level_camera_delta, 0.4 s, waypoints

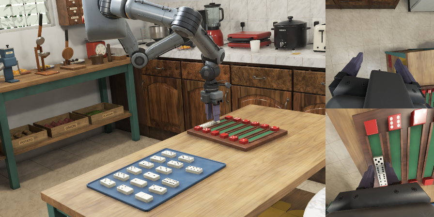R 179 561 1814, 0 100 0, 62 0 -79, 34. L 248 377 2356, 39 91 14, 49 -7 -87, 94. Base. Camera 1434, -2 27 96, 100 8 0

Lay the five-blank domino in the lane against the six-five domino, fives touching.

R410482385501548497510 L500500500 B500500500
